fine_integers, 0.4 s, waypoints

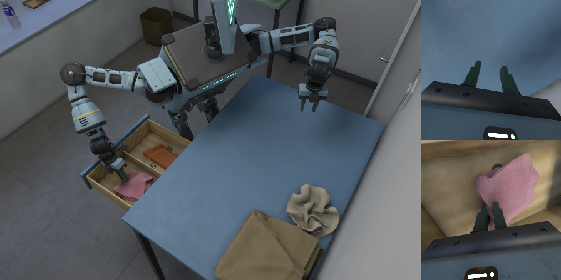R 161 -526 692, 35 14 -92, 85 37 38, 12. L 468 267 931, 1 -1 -100, 63 78 0, 41. Base. Camera 1080 -635 1962, -53 34 -77, 56 83 -3
16140,-52584,69209,15749,24115,4705,1246,46754,26728,93095,10462,29479,-36,4123,0,0,0

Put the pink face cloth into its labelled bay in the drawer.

14949,-53225,69132,16034,24938,3467,750,46756,26729,93069,10465,29482,-41,4123,-9,4,2
